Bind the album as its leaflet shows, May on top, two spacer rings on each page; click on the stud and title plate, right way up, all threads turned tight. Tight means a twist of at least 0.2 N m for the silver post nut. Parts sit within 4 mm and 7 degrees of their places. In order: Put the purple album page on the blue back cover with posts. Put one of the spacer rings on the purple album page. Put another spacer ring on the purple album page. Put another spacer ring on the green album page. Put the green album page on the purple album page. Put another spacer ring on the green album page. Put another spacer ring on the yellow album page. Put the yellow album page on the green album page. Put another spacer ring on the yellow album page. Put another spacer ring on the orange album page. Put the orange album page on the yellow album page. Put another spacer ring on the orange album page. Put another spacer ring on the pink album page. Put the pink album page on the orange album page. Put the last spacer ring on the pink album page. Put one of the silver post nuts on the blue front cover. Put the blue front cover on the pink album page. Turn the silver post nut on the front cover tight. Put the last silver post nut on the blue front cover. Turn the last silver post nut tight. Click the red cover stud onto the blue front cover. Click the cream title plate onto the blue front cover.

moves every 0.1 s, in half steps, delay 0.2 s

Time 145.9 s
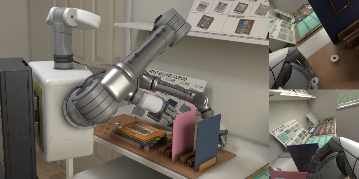C514 R540613600559564549566495425012t516536635i525565635m507565635r488566631e531522558 L598666637500600501429499570011t517468623i518430624m507453580r489456571e499590666

Lt500499500i500501500
Lt500497498i500504498r500500499
Lt500495498i501505497m500500497r500500497
Lt500495498
Lt500496499i501504499m500500496r500500497
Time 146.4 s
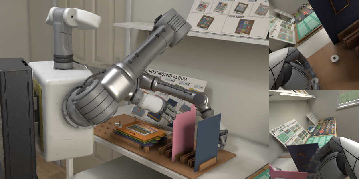C514 R540613600559564549566495425012t516536635i525565635m507565635r488566631e531522558 L598666637500600501429499570005t517464622i518434623m507453579r489456570e499590666

Lm500500497r500500497
Lm500500497r500500497
Lt500495499m500500497r500499497
L497494497
L497486497t500495499i500505498m500499497r500499498
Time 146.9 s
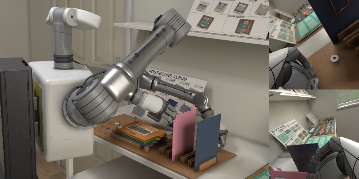C514 R540613600559564549566495425012t516536635i525565635m507565635r488566631e531522558 L598666637500600501429499570005t517464622i519434624m507453574r489456565e499590666

L499470498r500499498
L499448498t500497499i500503499r500499499
L484436509498500501500t500497499m500500501r500500501e487464519
L458438531497500503500t500497499e466458540
L438454550495500504500t500497499m500501502r500501502
